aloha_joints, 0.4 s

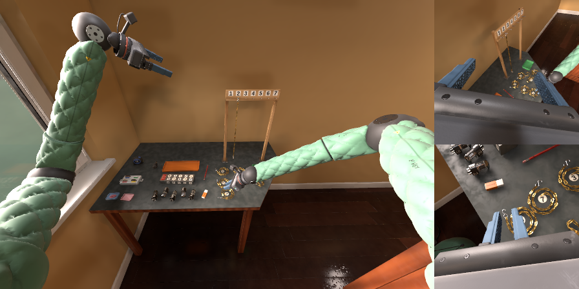R joints 96 28 -134 103 -125 9 29, 752 4 117, 24 62 -75, 95 -31 5, 20. L joints 63 44 -16 113 -101 84 -16, 772 272 762, 64 -62 -45, -77 -55 -34, 110. Torso joints 820. Camera 155 9 819, 83 7 -55, 9 -100 0
[1.106, 0.764, -0.283, 1.976, -1.761, 1.461, -0.272, 1.00, 1.669, 0.495, -2.336, 1.802, -2.177, 0.151, 0.509, 0.18, 0.820]

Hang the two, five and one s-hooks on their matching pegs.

[1.105, 0.764, -0.284, 1.981, -1.763, 1.460, -0.270, 1.00, 1.700, 0.334, -2.545, 1.688, -2.463, -0.095, 0.828, 0.18, 0.822]
